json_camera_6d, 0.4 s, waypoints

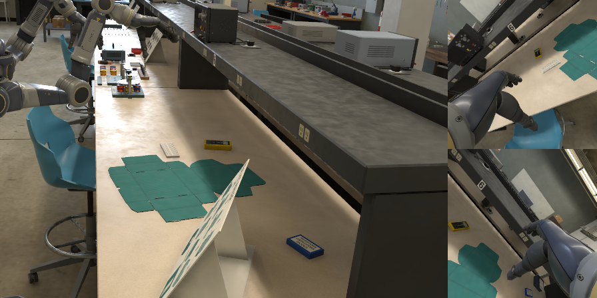R -224 -355 1757, 41 85 34, 80 -51 33, 96, tips 15 -12 123, 21 106 124, 4 106 125, -13 107 122, -28 104 102. L -557 -413 2037, -7 94 33, -94 5 -34, 96, tips 15 12 123, 21 -106 124, 4 -106 125, -13 -107 122, -28 -104 102. Base. Camera 1623, 7 -94 -33
{"right": {"position": [-0.224, -0.355, 1.757], "rotation": [-0.450, -0.136, 0.883, 0.796, -0.510, 0.327], "gripper": 0.096, "thumb": [0.015, -0.012, 0.123], "index": [0.021, 0.106, 0.124], "middle": [0.004, 0.106, 0.125], "ring": [-0.013, 0.107, 0.122], "little": [-0.028, 0.104, 0.102]}, "left": {"position": [-0.557, -0.413, 2.037], "rotation": [0.332, 0.333, -0.882, -0.941, 0.048, -0.336], "gripper": 0.096, "thumb": [0.015, 0.012, 0.123], "index": [0.021, -0.106, 0.124], "middle": [0.004, -0.106, 0.125], "ring": [-0.013, -0.107, 0.122], "little": [-0.028, -0.104, 0.102]}, "base": [0.000, 0.000, 0.000]}

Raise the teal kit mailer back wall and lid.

{"right": {"position": [-0.179, -0.339, 1.782], "rotation": [-0.536, 0.035, 0.844, 0.677, -0.580, 0.454], "gripper": 0.096, "thumb": [0.015, -0.012, 0.123], "index": [0.021, 0.106, 0.124], "middle": [0.004, 0.106, 0.125], "ring": [-0.013, 0.107, 0.122], "little": [-0.028, 0.104, 0.102]}, "left": {"position": [-0.557, -0.413, 2.037], "rotation": [0.332, 0.334, -0.882, -0.941, 0.048, -0.336], "gripper": 0.096, "thumb": [0.015, 0.012, 0.123], "index": [0.021, -0.106, 0.124], "middle": [0.004, -0.106, 0.125], "ring": [-0.013, -0.107, 0.122], "little": [-0.028, -0.104, 0.102]}, "base": [0.000, 0.000, 0.000]}
